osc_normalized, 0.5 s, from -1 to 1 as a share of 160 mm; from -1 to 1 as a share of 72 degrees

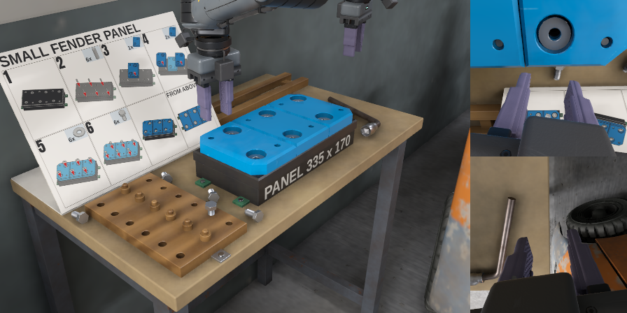R 289 -321 112, 0 0 -100, 17 -99 0, 40. L 317 156 90, 0 0 -100, 21 98 0, 39. Base. Camera -362 831 511, 60 -64 -48, -74 -68 -1

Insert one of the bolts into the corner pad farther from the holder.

[0.000, 0.000, 0.000, 0.000, 0.000, 0.000, 0.15, 0.026, 0.105, -0.041, -0.002, 0.001, 0.036, 0.17, 0.000, 0.000, 0.000]
